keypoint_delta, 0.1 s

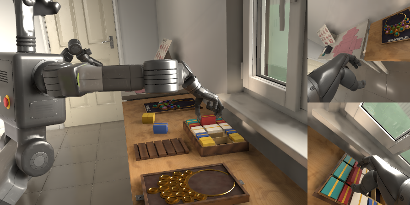R 188 392 1103, 0 100 1, 99 -1 14, 53, tips 15 12 124, 24 81 125, 7 81 125, -10 43 56, -22 42 51. L -337 294 1581, 0 100 0, -72 0 -70, 47, tips 15 -16 125, 24 -78 125, 6 -78 126, -10 -40 66, -22 -39 59. Base. Camera 466, -2 28 96, 100 8 0

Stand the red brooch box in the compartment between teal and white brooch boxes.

R500504500515501501486501497t501509499i499496500m500496499r500500500l501500500 L500500500500500500500500500t500500500i500500500r500500500l500500499 B500500500
